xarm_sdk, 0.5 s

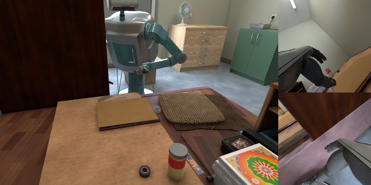R 308 -102 30, -20 81 -54, 91 -4 -40, 96, tips 15 -12 123, 21 106 124, 4 106 125. L 391 235 196, 78 25 -57, -54 -17 -82, 67, tips 15 -6 125, 22 -88 126, 4 -88 125. Camera 1338 710 616, -80 -41 -44, -46 89 2
right.set_servo_cartesian([308.2, -101.9, 30.3, -143.6, -47.4, 59.0])
right.set_gripper_position(850)
right.move_thumb(15.0, -12.0, 123.1)
right.move_index(21.2, 105.6, 124.3)
right.move_middle(4.0, 106.3, 125.3)
left.set_servo_cartesian([391.3, 234.7, 195.7, -124.5, 0.1, -72.4])
left.set_gripper_position(591)
left.move_thumb(14.8, -6.3, 124.7)
left.move_index(21.5, -88.2, 126.0)
left.move_middle(4.3, -87.9, 125.4)

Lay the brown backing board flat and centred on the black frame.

right.set_servo_cartesian([308.2, -101.9, 30.4, -143.6, -47.4, 59.0])
left.set_servo_cartesian([390.3, 235.6, 196.8, -124.2, -0.2, -72.3])
left.set_gripper_position(850)
left.move_thumb(14.8, 12.3, 122.8)
left.move_index(21.6, -105.3, 124.1)
left.move_middle(4.3, -106.6, 125.5)
